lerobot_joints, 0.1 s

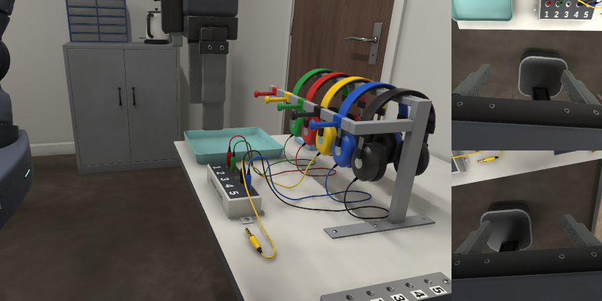R joints -31 24 -34 88 -7 71 1, 477 -232 281, 0 0 -100, 0 -100 0, 110. L joints -12 21 1 83 -20 82 17, 475 197 330, 0 0 -100, 0 -100 0, 110. Torso joints 442. Camera 421 -627 371, 19 92 -34, 98 -20 3
{"right_j1.pos": -30.6, "right_j2.pos": 24.4, "right_j3.pos": -33.9, "right_j4.pos": 88.1, "right_j5.pos": -7.1, "right_j6.pos": 71.0, "right_j7.pos": 1.5, "right_grip.pos": 100, "left_j1.pos": -12.2, "left_j2.pos": 20.7, "left_j3.pos": 0.9, "left_j4.pos": 82.6, "left_j5.pos": -20.1, "left_j6.pos": 81.8, "left_j7.pos": 16.8, "left_grip.pos": 100, "t1.pos": 441.8}

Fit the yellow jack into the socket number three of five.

{"right_j1.pos": -30.7, "right_j2.pos": 24.4, "right_j3.pos": -33.9, "right_j4.pos": 88.1, "right_j5.pos": -7.1, "right_j6.pos": 71.1, "right_j7.pos": 1.5, "right_grip.pos": 95, "left_j1.pos": -12.2, "left_j2.pos": 20.7, "left_j3.pos": 0.9, "left_j4.pos": 82.6, "left_j5.pos": -20.0, "left_j6.pos": 81.9, "left_j7.pos": 16.8, "left_grip.pos": 100, "t1.pos": 441.8}
